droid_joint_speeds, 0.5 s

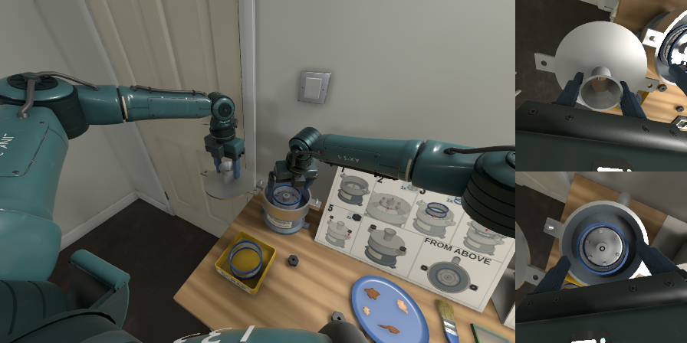R joints 97 -5 -109 62 -86 60 -141, 562 111 163, 29 18 -94, 50 -87 -1, 110. L joints 112 49 -119 89 105 -79 29, 509 301 207, 0 -1 -100, -10 -99 0, 57. Torso joints 380. Base. Camera 110 34 562, 74 30 -60, 38 -92 0

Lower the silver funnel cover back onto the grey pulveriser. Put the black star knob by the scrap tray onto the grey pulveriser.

[0.24, 0.46, 0.01, 0.89, 0.12, 0.22, 0.32, 0.00, -0.12, -0.52, 0.10, -0.28, 0.12, 0.03, 0.23, 0.57, 0.003, 0.000, 0.000, 0.000]
